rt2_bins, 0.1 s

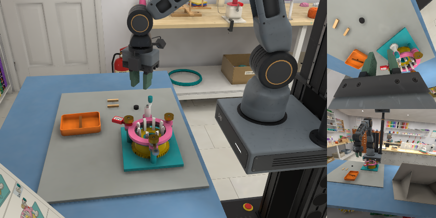R 448 -47 155, 0 0 -100, -84 55 0, 30. Base. Camera 529 799 573, -15 -84 -52, -99 16 3

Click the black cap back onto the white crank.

0 130 113 117 128 127 116 174 128 128 128
